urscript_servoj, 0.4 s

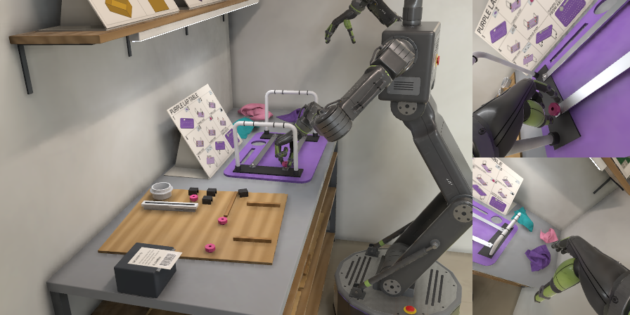R joints 52 79 -7 129 -94 103 -139, 353 -345 410, -1 0 -100, 100 -1 -1, 96, tips 15 -12 123, 21 106 124, 4 106 125, -13 107 122, -28 104 102. L joints 39 54 -74 121 14 -80 76, 408 234 44, -2 14 -99, -99 -12 0, 8, tips -3 -30 124, 32 -62 125, 6 -45 70, -10 -41 62, -21 -40 56. Torso joints 464. Base. Camera -176 1847 742, 41 -84 -36, -91 -42 -5
servoj([0.9039, 1.3734, -0.1294, 2.2501, -1.6366, 1.8018, -2.4269]) # right
rq_move(0) # right
set_thumb([0.015, -0.012, 0.123]) # right
set_index([0.021, 0.106, 0.124]) # right
set_middle([0.004, 0.106, 0.125]) # right
set_ring([-0.013, 0.107, 0.122]) # right
set_little([-0.028, 0.104, 0.102]) # right
servoj([0.6827, 0.9471, -1.2906, 2.1204, 0.2405, -1.3932, 1.3223]) # left
rq_move(234) # left
set_thumb([-0.003, -0.030, 0.124]) # left
set_index([0.032, -0.062, 0.125]) # left
set_middle([0.006, -0.045, 0.070]) # left
set_ring([-0.010, -0.041, 0.062]) # left
set_little([-0.021, -0.040, 0.056]) # left
set_torso([0.464])
set_base([0.000, 0.000, 0.0000])

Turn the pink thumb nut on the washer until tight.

servoj([0.6835, 0.9469, -1.2905, 2.1202, 0.2415, -1.3931, 1.3215]) # left
rq_move(211) # left
set_thumb([0.015, -0.026, 0.124]) # left
set_index([0.016, -0.066, 0.125]) # left
set_ring([-0.010, -0.041, 0.061]) # left
set_little([-0.021, -0.041, 0.056]) # left
